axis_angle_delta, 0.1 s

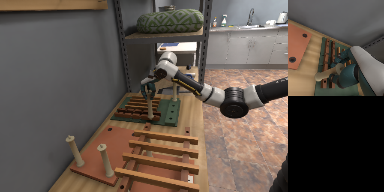R 622 -419 193, 0 0 -100, 89 -45 0, 14, tips 16 31 124, 24 59 125, 6 61 125, -10 43 56, -22 42 51. Base. Camera 494 277 583, 19 -86 -47, -98 -17 -9

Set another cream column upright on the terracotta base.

position: 3.3 4.8 0.0; rotation: -0.16 -0.13 0.98 2.0; gripper: 0.0; thumb: 0.1 1.4 -0.4; index: -0.1 -0.5 -0.2; middle: 0.0 -0.7 -0.3; ring: 0.0 0.0 0.0; little: 0.1 -0.1 0.0
base: 0.0 0.0 0.0
